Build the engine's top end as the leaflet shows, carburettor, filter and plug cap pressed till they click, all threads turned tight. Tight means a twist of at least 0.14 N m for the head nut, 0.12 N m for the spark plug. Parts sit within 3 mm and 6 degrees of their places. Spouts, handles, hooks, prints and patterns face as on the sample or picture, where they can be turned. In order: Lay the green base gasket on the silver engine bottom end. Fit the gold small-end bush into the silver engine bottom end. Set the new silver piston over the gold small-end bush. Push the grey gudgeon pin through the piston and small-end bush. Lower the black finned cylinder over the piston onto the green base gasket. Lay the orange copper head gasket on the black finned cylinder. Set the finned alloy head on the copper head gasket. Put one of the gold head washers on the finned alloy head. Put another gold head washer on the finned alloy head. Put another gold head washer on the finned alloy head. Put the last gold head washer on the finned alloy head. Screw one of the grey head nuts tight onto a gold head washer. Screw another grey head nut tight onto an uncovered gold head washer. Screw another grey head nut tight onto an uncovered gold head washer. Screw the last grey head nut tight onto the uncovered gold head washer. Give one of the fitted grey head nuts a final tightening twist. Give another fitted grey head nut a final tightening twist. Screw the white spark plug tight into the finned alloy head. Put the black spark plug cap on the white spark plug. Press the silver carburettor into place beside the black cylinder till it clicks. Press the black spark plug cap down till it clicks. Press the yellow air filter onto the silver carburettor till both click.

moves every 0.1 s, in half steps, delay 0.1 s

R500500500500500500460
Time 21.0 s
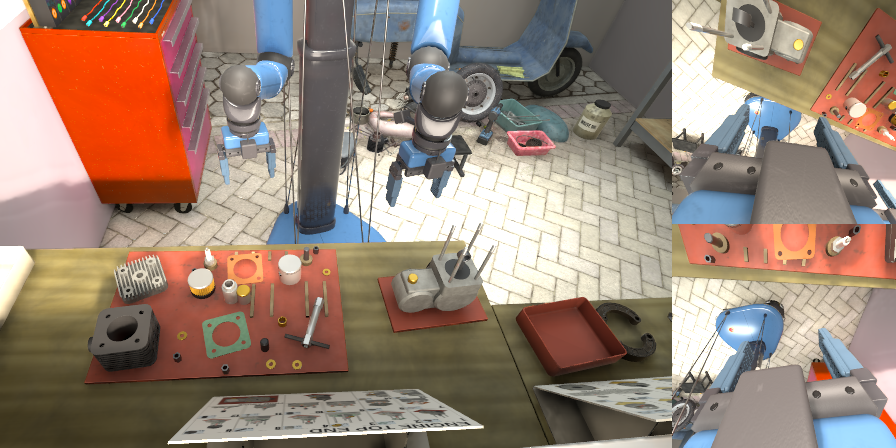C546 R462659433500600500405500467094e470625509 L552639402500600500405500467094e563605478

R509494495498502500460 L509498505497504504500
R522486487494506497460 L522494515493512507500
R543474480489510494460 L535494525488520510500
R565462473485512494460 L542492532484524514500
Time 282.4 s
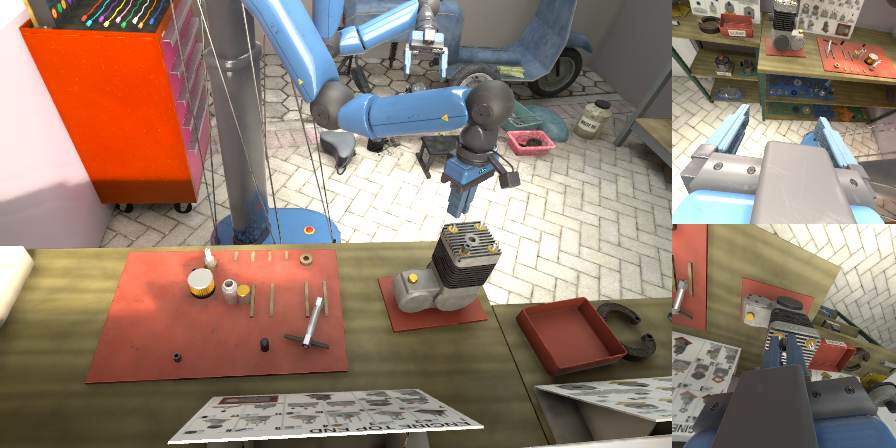C546 R575638392506600497579498561012e510608436 L575634525497554416400500504094e504633569

R545498498505484507500
R528506500503490505500
R512510500
R502508498
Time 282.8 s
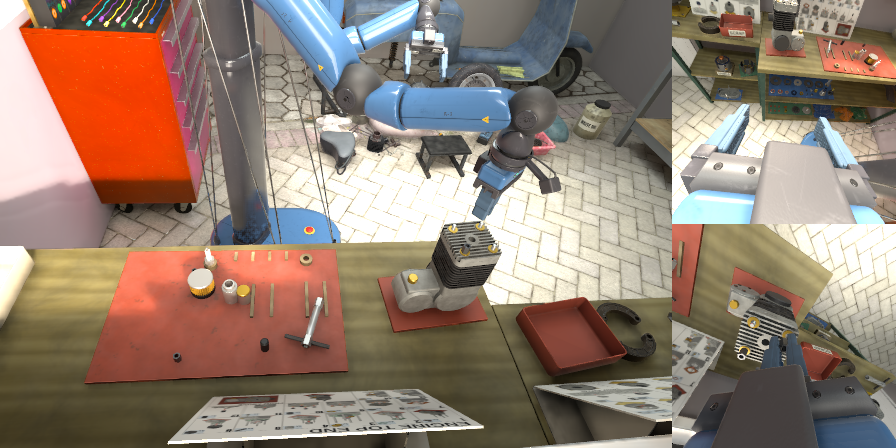C546 R585638392500600501571500571012e519597433 L575634525497554416400500504094e504633569

R498502500
hold
hold
R500500500500498500500
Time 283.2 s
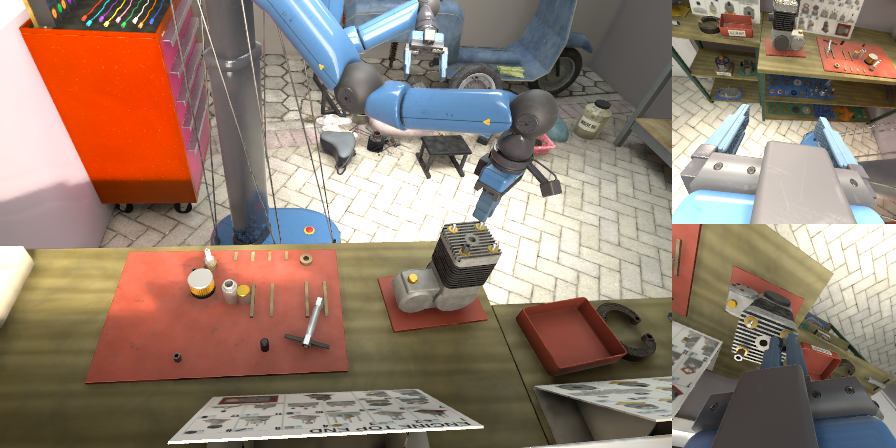C546 R586639392500600501571500571012e519597433 L575634525497554416400500504094e504633569

hold
hold
hold
hold
R504506501
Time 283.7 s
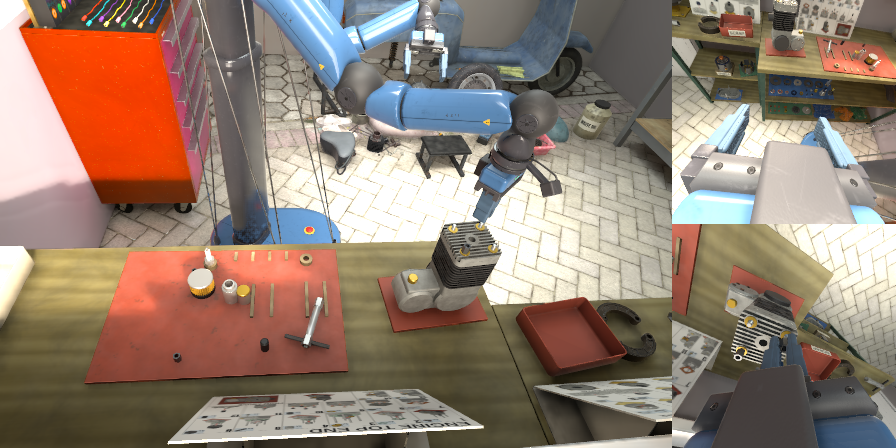C546 R586639392500600501570500571012e519597433 L575634525497554416400500504094e504633569

R508514499
R508514499
R504510499
R502508498
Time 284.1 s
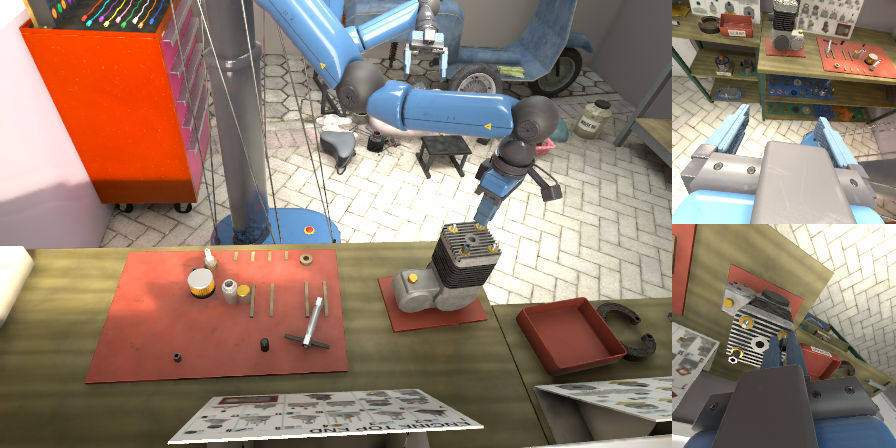C546 R587642392500600501570500571012e520596433 L575634525497554416400500504094e504633569

R500510500
R498510502
R498508500
R500504500
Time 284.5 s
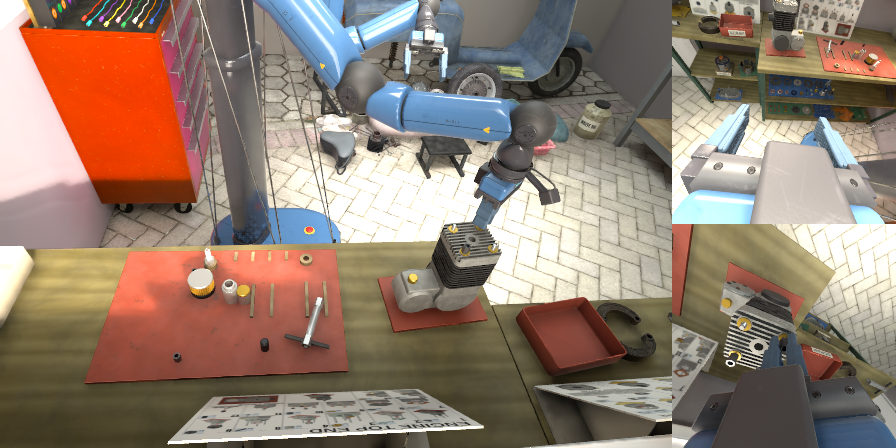C546 R587644392500600500570500571012e520597433 L575634525497554416400500504094e504633569

R500504502
R500504502500500500500
hold
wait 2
R498504502500508500500
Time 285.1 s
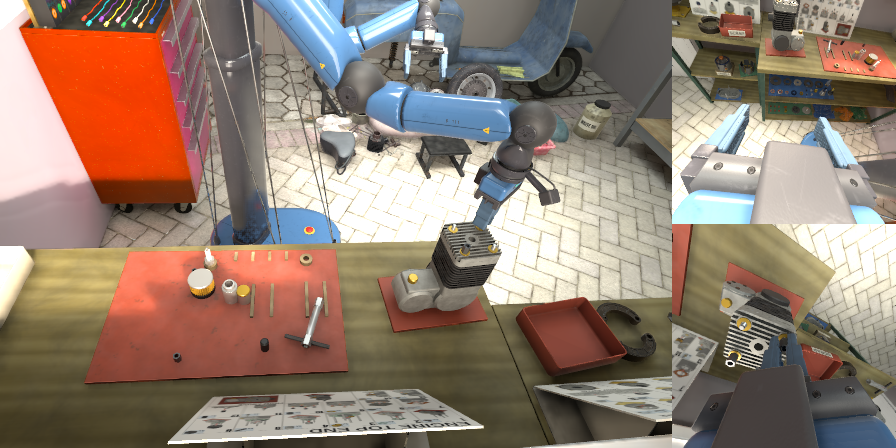C546 R587644392500600500570500571012e520597433 L575634525497554416400500504094e504633569

R498504502500546500500
R498504502500588500500
R498504502500606500500
R498504502500608500500
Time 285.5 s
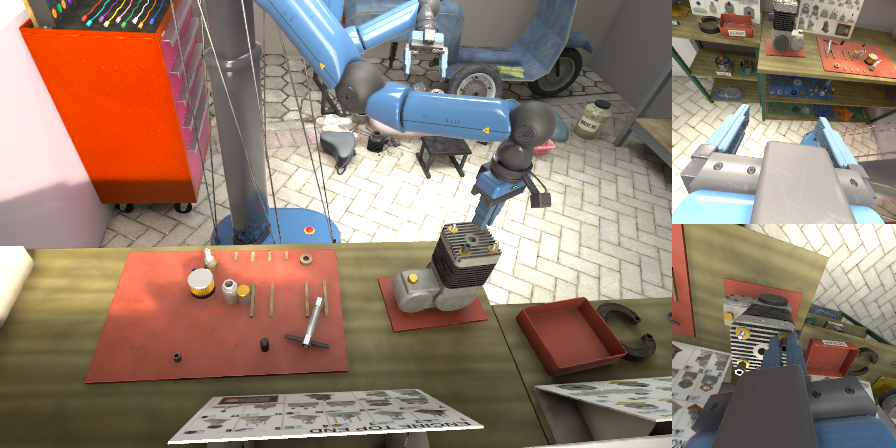C546 R587644392500600500590500543012e520597433 L575634525497554416400500504094e504633569

R498504502500608500500
R498504502500610500500
R498504502500610500500
R498504502500610500500
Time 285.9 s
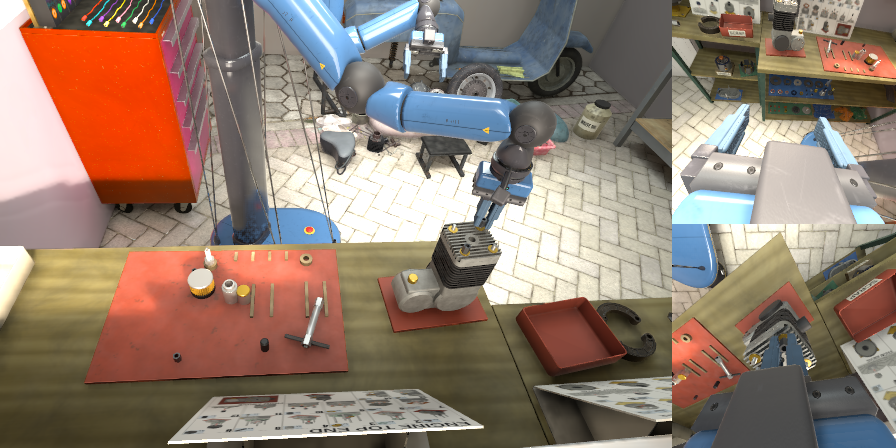C546 R587644392500600500593500462012e520597433 L575634525497554416400500504094e504633569

R498504502500610498500
R498504502500608498500
R498504502502608500500
R498504502502610500500
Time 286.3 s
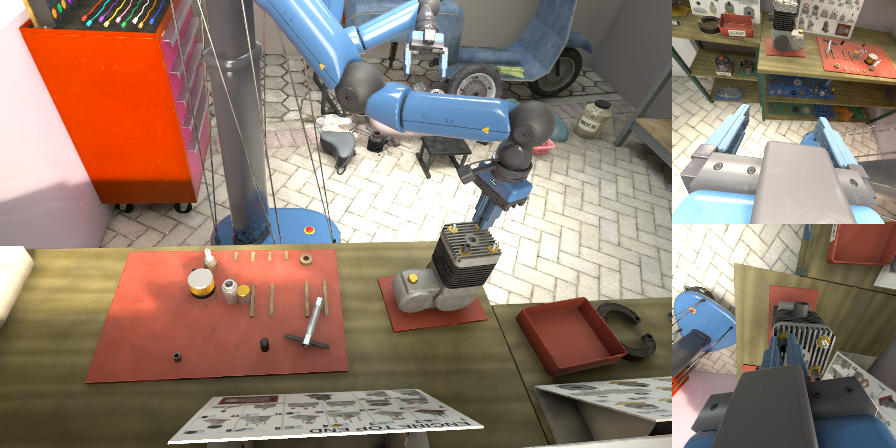C546 R587644392500600499535499406012e520597433 L575634525497554416400500504094e504633569

R498502502500610500500
R498502502500610500500
R498502502500610500500
R498502502500608500500
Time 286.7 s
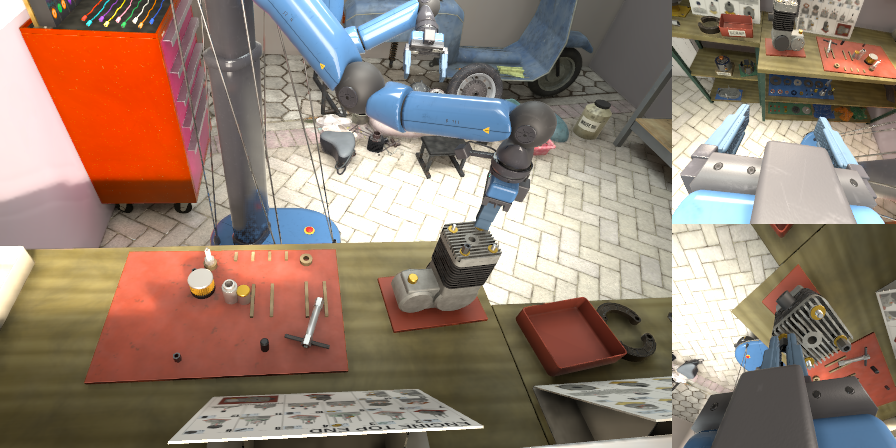C546 R587644392500600499454500411012e520597433 L575634525497554416400500504094e504633569

R498502502500608500500
R498502502500610498500
R498502502500610498500
R498502502502610500500
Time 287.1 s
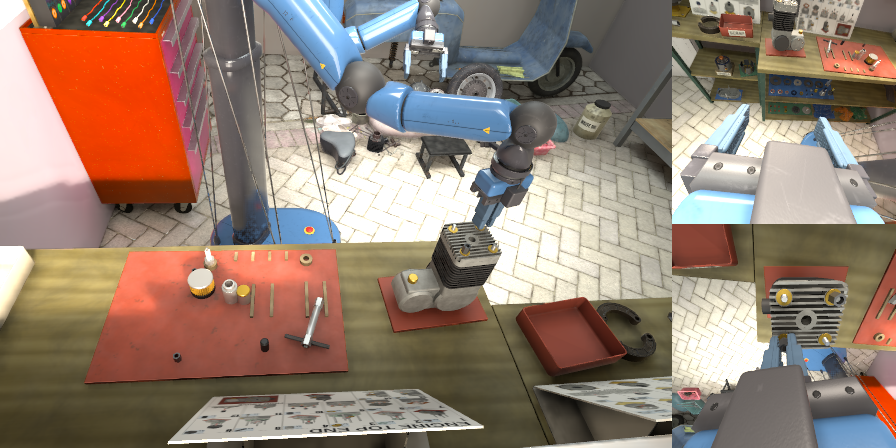C546 R587644391500600499403500474012e520597433 L575634525497554416400500504094e504633569

R498502502502610500500
R498502502500608500500
R498502502500608500500
R498502502500608500500
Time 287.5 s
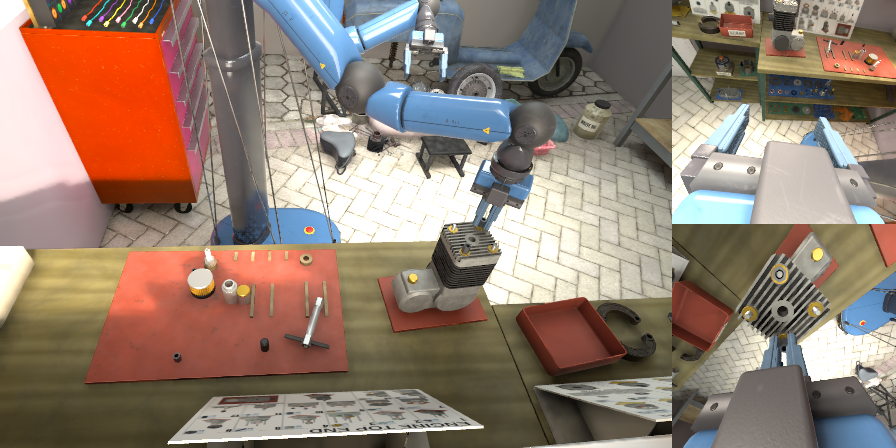C546 R587644391500600500416500555012e520597433 L575634525497554416400500504094e504633569

R498502502500608500500
R498502502500608498500
R498502502500608498500
R498502502500600500510
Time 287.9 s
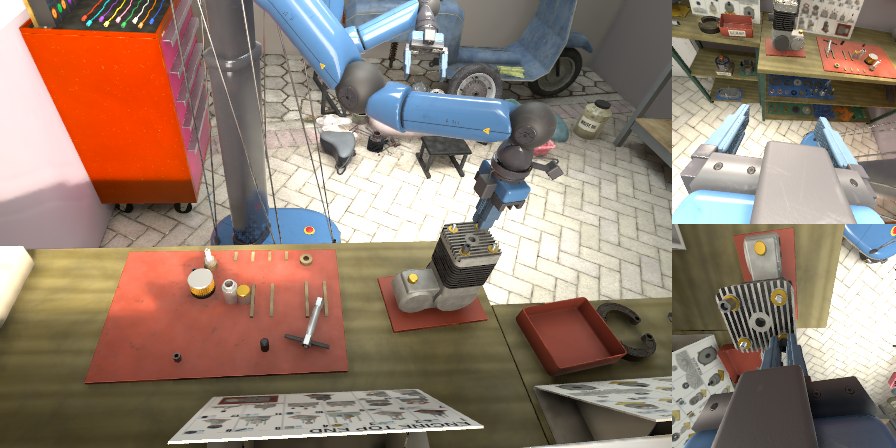C546 R587645392500600500484500599012e520597433 L575634525497554416400500504094e504633569

R498502502502562500509
hold
R500502502500502500500
R500498500498492500500
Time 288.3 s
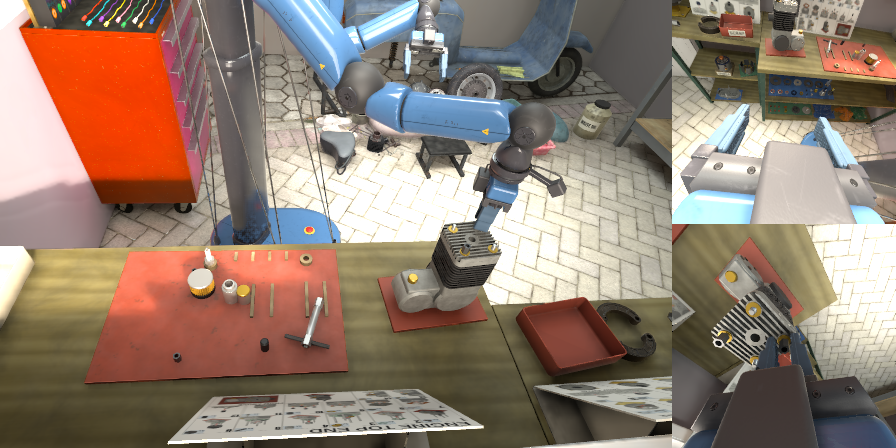C546 R587645392500600501532499595022e520597433 L575634525497554416400500504094e504633569

R500498500500456500500
R500498500500416500500
R500498500500398500500
R500500500500396500500
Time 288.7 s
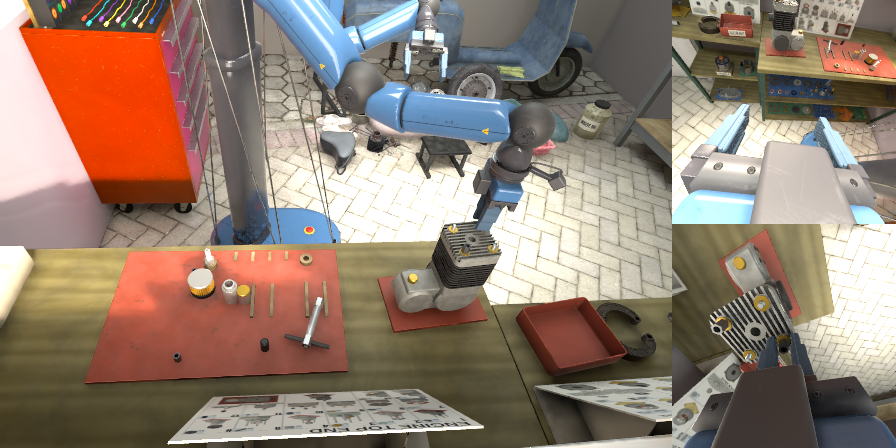C546 R587645392500600500499500600021e520597433 L575634525497554416400500504094e504633569

R500500500500396500500
R500500500500396500500
R500500500500396500500
R500498500500396500500
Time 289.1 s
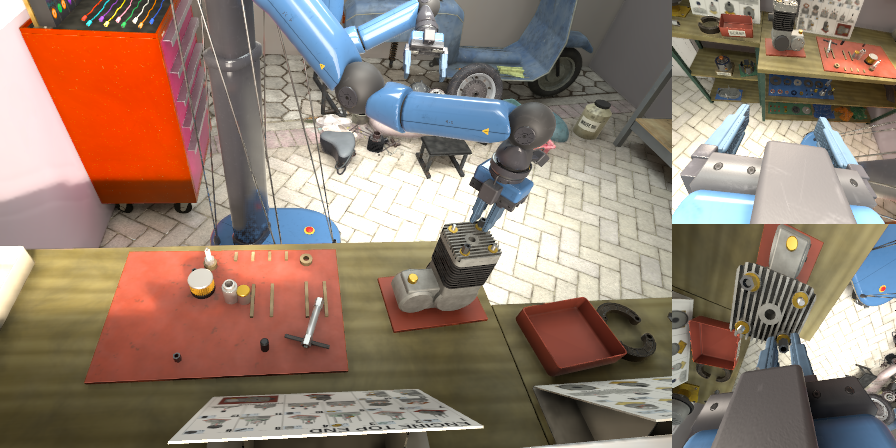C546 R587645392500600500427500568021e520597433 L575634525497554416400500504094e504633569

R498498500500396500500
R498500500500396500500
R500500500500396500500
R500500500500394500500
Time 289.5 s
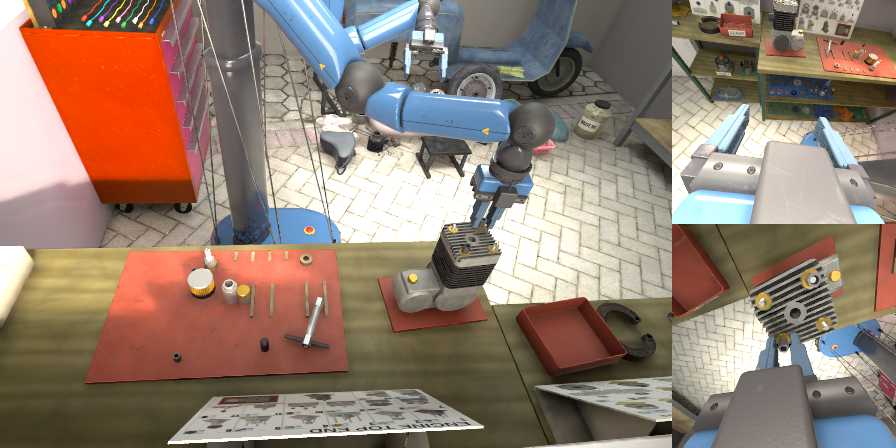C546 R587645392500600500400500495021e520597433 L575634525497554416400500504094e504633569

R500500500500396500500
R500500500500396500500
R500498500500396500500
R498498502500396500500
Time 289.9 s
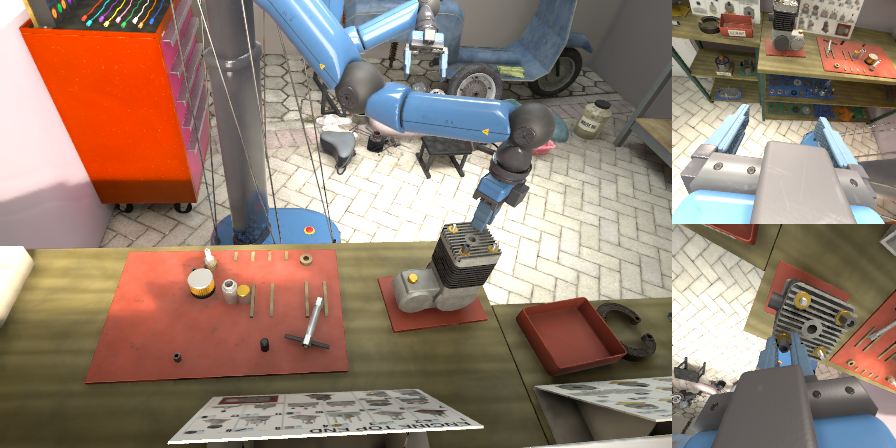C546 R587645392500600500434500425021e520597433 L575634525497554416400500504094e504633569

R498500502498396500500
R500500500498394500500
R500498500500394500500
R500498500500396500500
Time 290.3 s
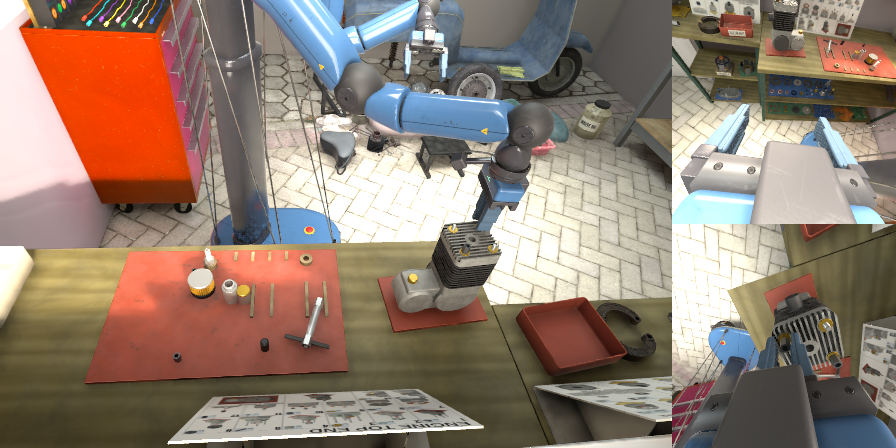C546 R587645392500600500509500400021e519597433 L575634525497554416400500504094e504633569

R500500500500396500500
R500500500500396500500
R500500500500396500500
R500500500498396500500
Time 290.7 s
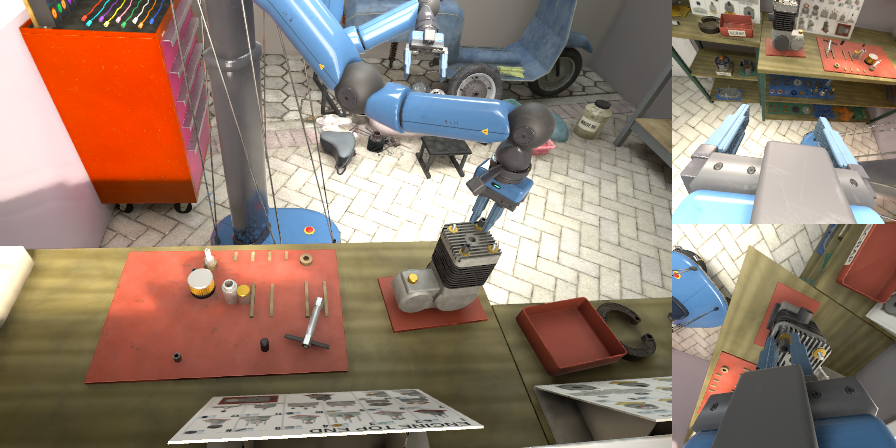C546 R587645392500600500578500438021e520597433 L575634525497554416400500504094e504633569

R500498500498396500500
R500498500500402500500
R500500500500440500500
R498500500500480500500
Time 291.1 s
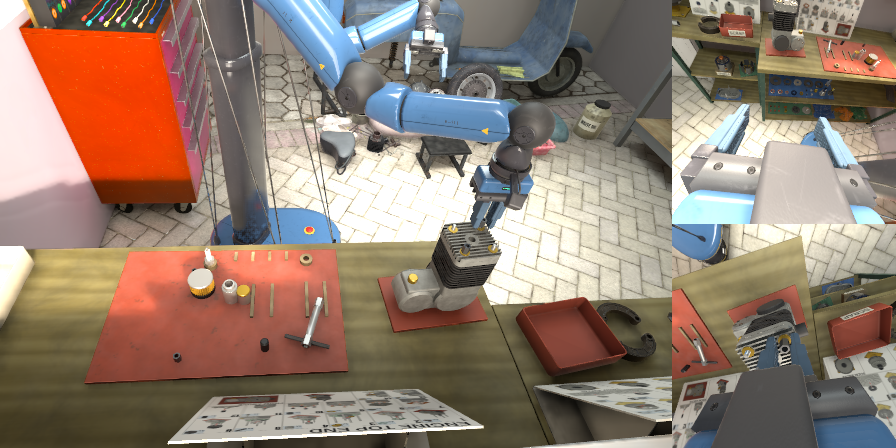C546 R587645392500600500599500511021e520597433 L575634525497554416400500504094e504633569

hold
R500500500500500500479
hold
hold
hold
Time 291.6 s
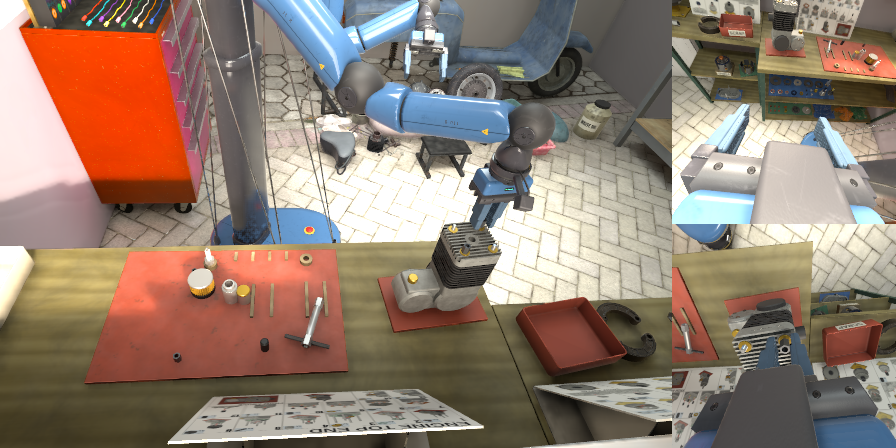C546 R587645392500600500598500520021e520597433 L575634525497554416400500504094e504633569

hold
hold
hold
hold
R498498502500546500500
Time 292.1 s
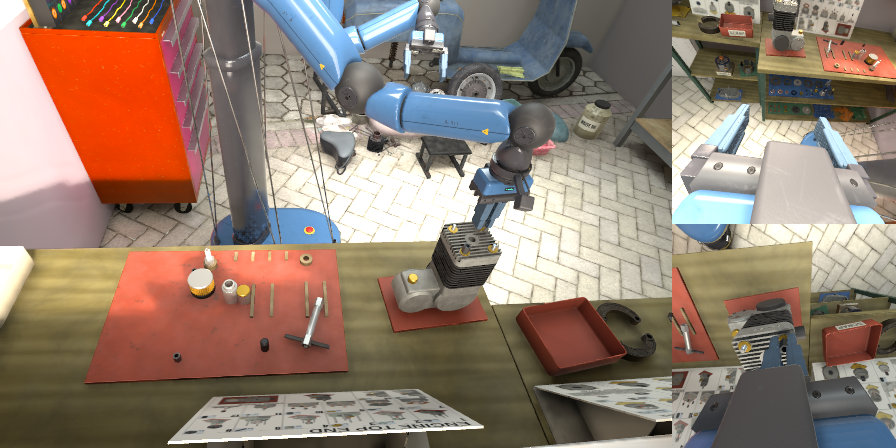C546 R587645392500600500598500520012e520597433 L575634525497554416400500504094e504633569

R498498500500592500500
R498498502500604500500
R498498502500604500500
R498498502500606500500
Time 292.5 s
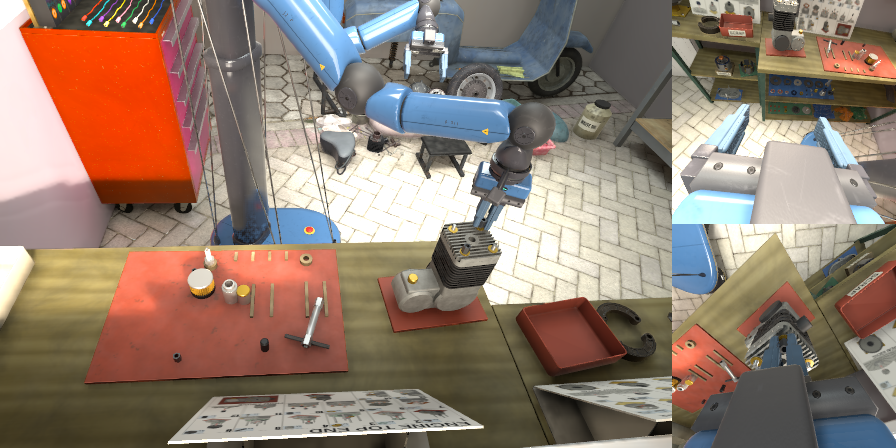C546 R587645392500600500590500457012e520597433 L576634525497554416400500504094e504633569

R498498502500606500500
R498498502500606500500
R498498502500606500500
R498498502500604500500
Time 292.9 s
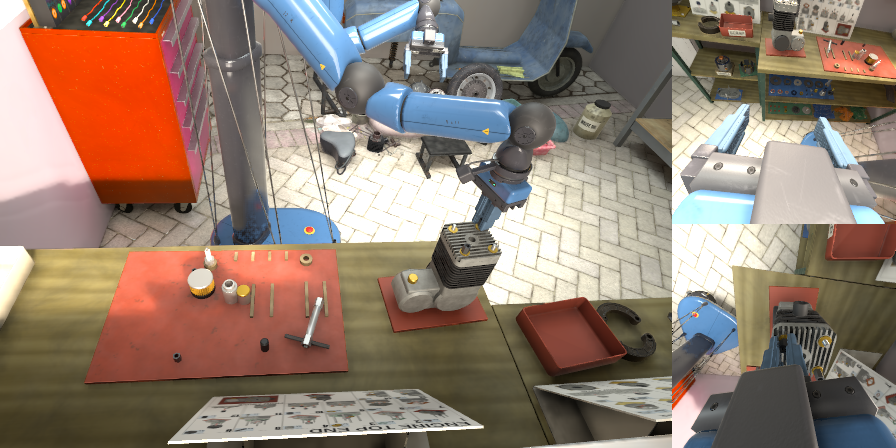C546 R587645392500600500530500405012e520597433 L576634525497554416400500504094e504633569

R498498502500604500500
R498498502500606500500
R498498502500606498500
R498498502500606498500
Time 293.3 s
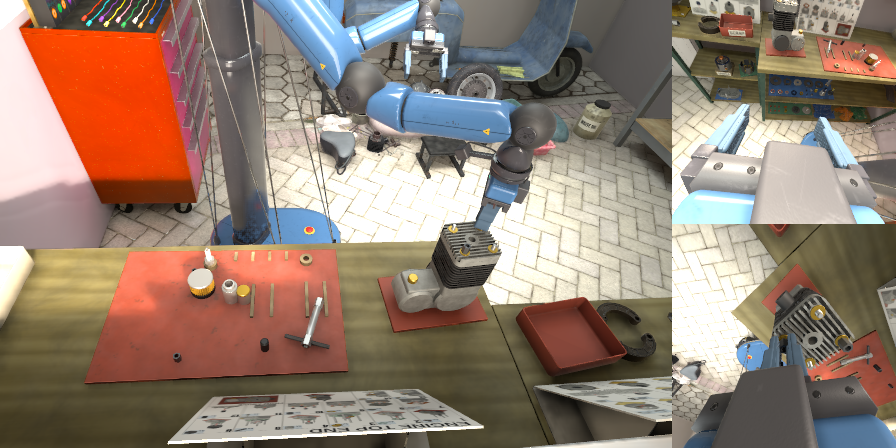C546 R587645391500600500452499412012e520597433 L575634525497554416400500504094e504633569

R498498502500606500500
R498498502500606500500
R497498504500606500500
R497498504500606500500
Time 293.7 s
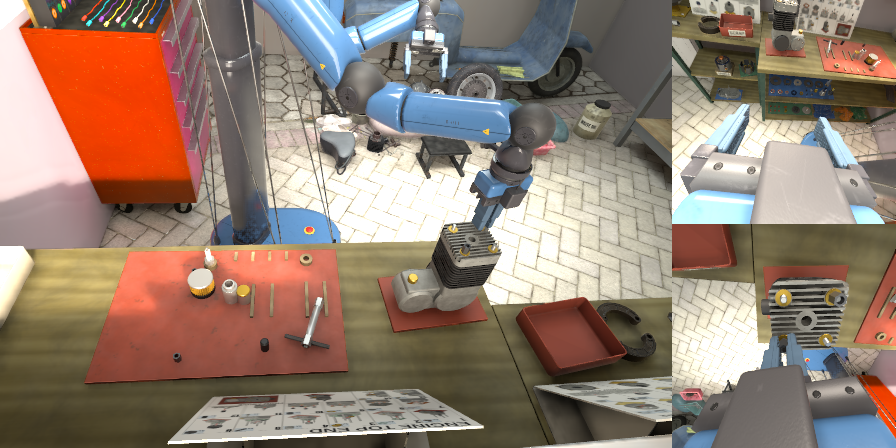C546 R587645391500600500403500475012e520597433 L575634525497554416400500504094e504633569

R497498504500606500500
R497496504500604498500
R498496502500604498500
R498496502500606500500
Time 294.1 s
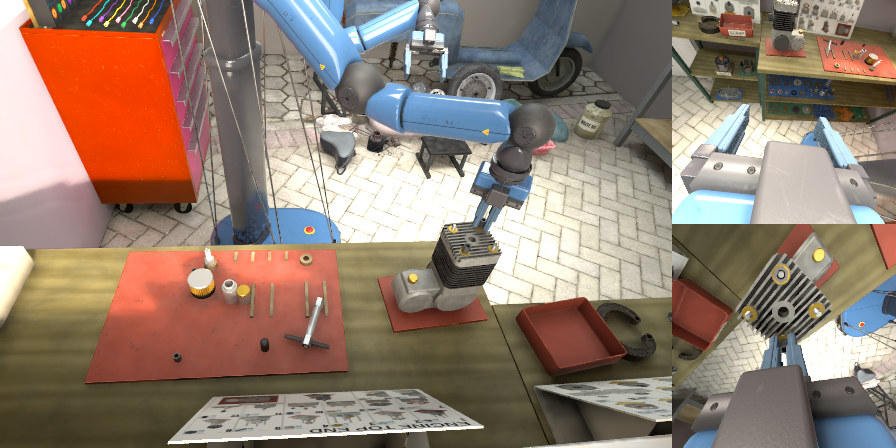C546 R587645391500600500415500553012e520597433 L576634525497554416400500504094e504633569

R498496502500606500500
R500496502500606500500
R500496502500606500500
R500496502500606498500
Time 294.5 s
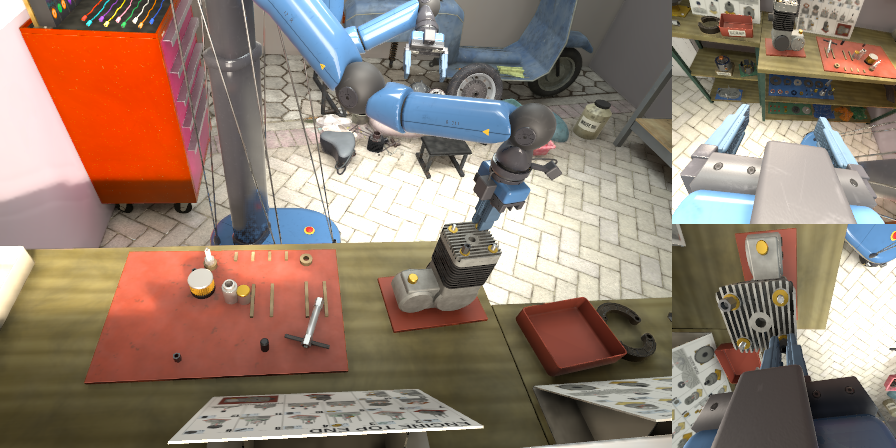C546 R587645392499600500481500598012e520597433 L575634525497554416400500504094e504633569

R500496502500598498510
R500496502500560500509
hold
hold
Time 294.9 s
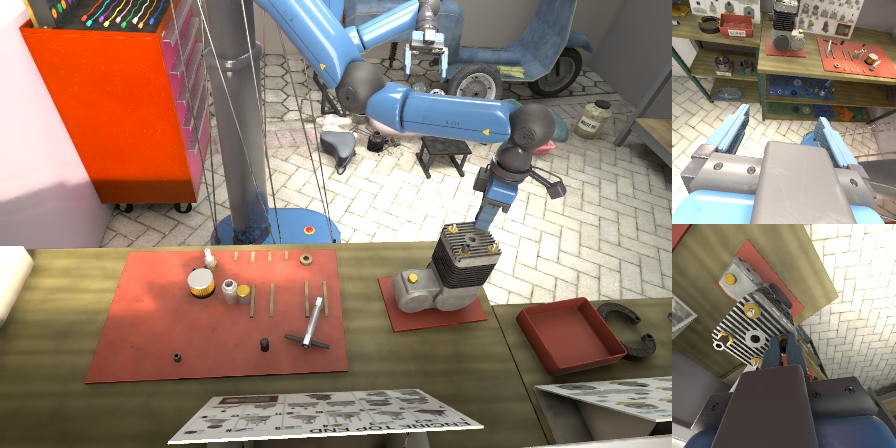C546 R587645392500600500537500593019e520597433 L575634525497554416400500504094e504633569

R498500502500492498500
R498500500500456500500
R500500498500416500500
R500500500500398500500
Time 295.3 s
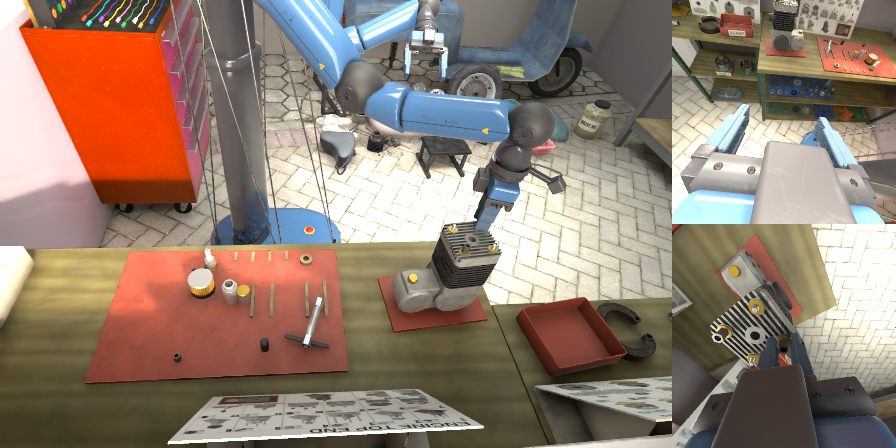C546 R587645392500600500514500599021e520597433 L575634525497554416400500504094e504633569

R498500500500396500500
R500500500500396500500
R500498500500396500500
R500498502500396500500
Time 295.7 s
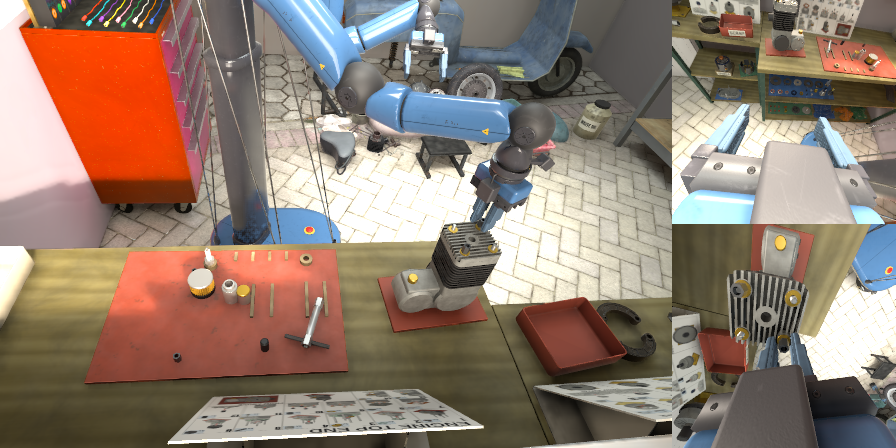C546 R587645392500600500439500579021e520597433 L575634525497554416400500504094e504633569

R500500500500396500500
R500500500500396500500
R500500500500396500500
R498500500500396500500
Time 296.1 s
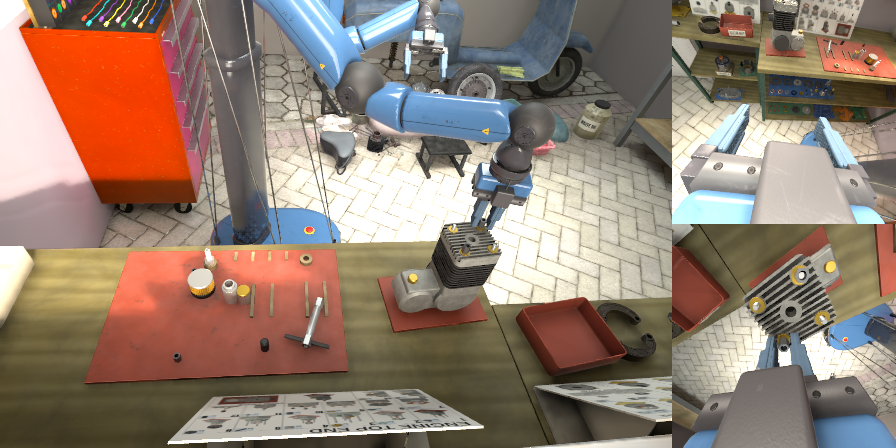C546 R587645392500600500401500511021e520597433 L575634525497554416400500504094e504633569

R498498500500394500500
R500498500500394500500
R500500500500396500500
R500500500498396500500
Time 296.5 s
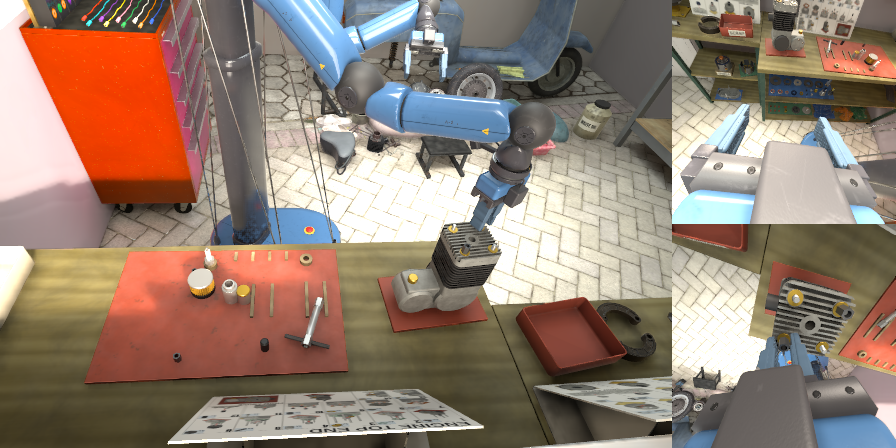C546 R587645392500600500424500435021e520597433 L575634525497554416400500504094e504633569

R500500500498396500500
R500498502500396500500
R500498502500396500500
R500500500500396500500
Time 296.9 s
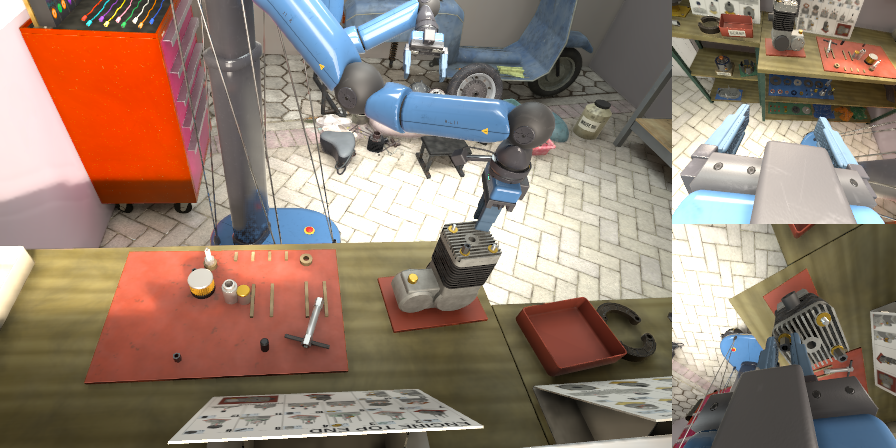C546 R587645392500600500494500400021e520597433 L575634525497554416400500504094e504633569

R498500500500396502500
R500498500500396500500
R500500500500396500500
R500500500498396500500
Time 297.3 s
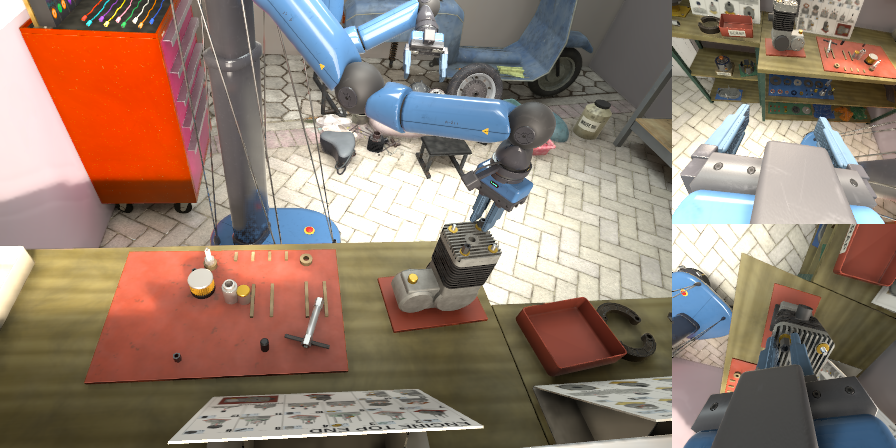C546 R587645392500600500567500426021e520597433 L575634525497554416400500504094e504633569

R500498500500396500500
R500498500500394500500
R498500500500402500500
R498500500500440500500
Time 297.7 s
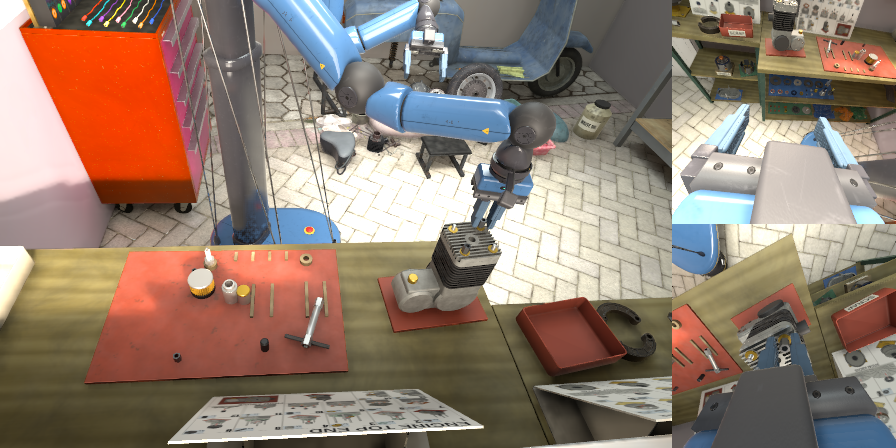C546 R587645392500600500600500497021e520597433 L575634525497554416400500504094e504633569

R500500500
hold
R500500500500500500479
hold
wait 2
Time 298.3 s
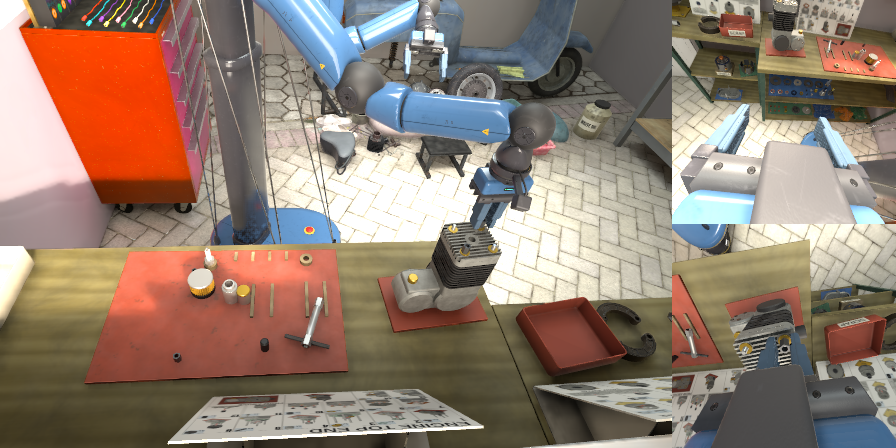C546 R587645392500600500599500514021e520597433 L575634525497554416400500504094e504633569

hold
hold
hold
hold
R498498502500544500500
